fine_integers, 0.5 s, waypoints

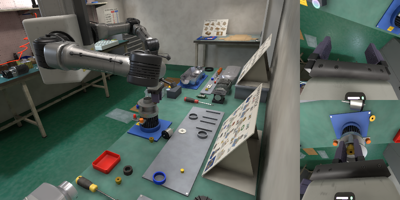R 414 -55 191, 0 0 -100, -40 -92 0, 22. L 400 250 232, 0 0 -100, -38 -92 0, 94. Base. Camera 430 -943 637, -5 89 -45, 100 2 -8
41371,-5510,19127,-30739,6391,-20,2222,40030,24973,23160,-30798,6158,45,9400,0,0,0

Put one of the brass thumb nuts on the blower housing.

40446,-6230,19018,-24793,19286,-34,3222,40025,24978,23181,-30795,6157,46,9400,-1,-2,0
